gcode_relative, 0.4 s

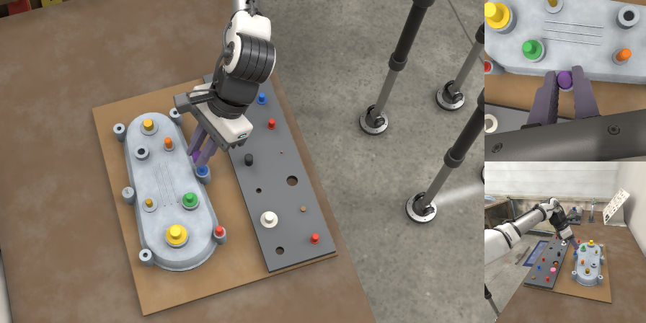R 796 163 106, 50 15 -86, 28 -96 0, 16. Base. Camera 885 650 1134, -14 -39 -91, -93 36 -1

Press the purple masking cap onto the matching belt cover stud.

G91 G1 X64.1 Y19.3 Z-0.1 A0.3 B0.1 C0.0 S13.6
